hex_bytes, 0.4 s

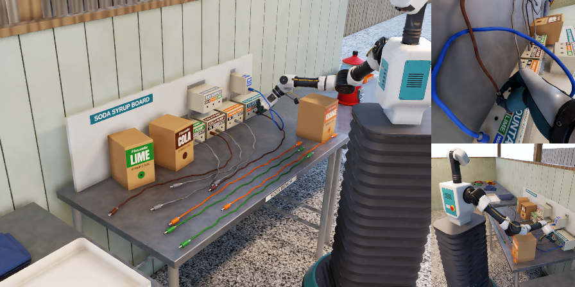R 251 991 2391, -41 76 50, -62 17 -77, 3, tips 15 34 125, 16 59 126, 7 45 62, -10 43 56, -22 42 51. Base. Camera 1053, 0 44 90, 100 -1 0

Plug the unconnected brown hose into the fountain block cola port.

7C57FF8337EB8017ECFFF7F48057F9800800800800800800800800800800800800800800800
